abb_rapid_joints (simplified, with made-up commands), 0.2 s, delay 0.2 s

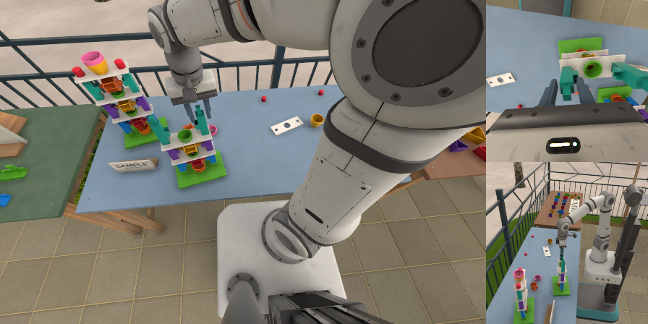R joints -38 1 115 0 64 24, 371 239 310, 0 0 -100, -23 97 0, 36. Torso joints 410. Base. Camera -11 145 703, 49 -4 -87, -8 -100 0
MoveAbsJ [-37.7,0.7,115.0,-0.3,64.3,24.5], v10, fine, tool0;
g_MoveTo 36.1;
Set_torso [410.0];
Set_base [0.0,0.0,0.0];

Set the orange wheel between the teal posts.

MoveAbsJ [-37.7,-1.1,109.0,-0.3,72.1,24.4], v150, fine, tool0;
